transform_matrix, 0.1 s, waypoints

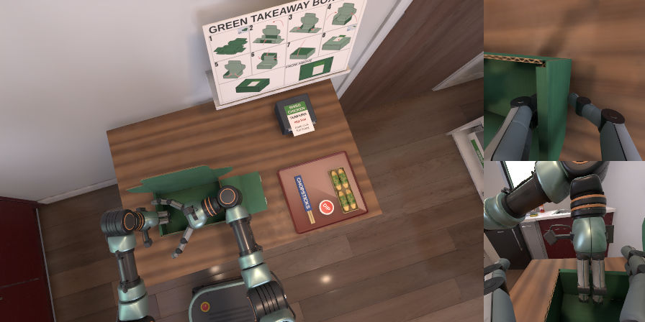R 542 97 117, -22 96 -17, 98 21 -8, 126, tips 0 -89 137, 12 88 138, -12 94 134. L 578 120 20, 0 -29 -96, -5 96 -29, 8, tips 0 13 144, 12 -12 148, -12 -12 147. Base. Camera 491 -146 1147, 21 -4 -98, -20 -98 0
right matrix: 0.038 0.975 -0.218 0.542 0.185 0.207 0.961 0.097 0.982 -0.077 -0.173 0.117; gripper: 0.126; thumb: 0.000 -0.089 0.137; index: 0.012 0.088 0.138; middle: -0.012 0.094 0.134
left matrix: -0.999 -0.050 0.003 0.578 -0.049 0.957 -0.287 0.120 0.011 -0.287 -0.958 0.020; gripper: 0.008; thumb: 0.000 0.013 0.144; index: 0.012 -0.012 0.148; middle: -0.012 -0.012 0.147
base: 0.000 0.000 0.000

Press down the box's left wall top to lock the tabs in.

right matrix: 0.060 0.973 -0.225 0.540 0.210 0.208 0.955 0.036 0.976 -0.105 -0.192 0.137; thumb: 0.000 -0.076 0.145; index: 0.012 0.076 0.145; middle: -0.012 0.085 0.140
left matrix: -0.998 -0.060 -0.002 0.578 -0.057 0.956 -0.289 0.120 0.019 -0.288 -0.957 0.035; gripper: 0.025; thumb: 0.000 0.022 0.144; index: 0.012 -0.023 0.147; middle: -0.012 -0.021 0.146
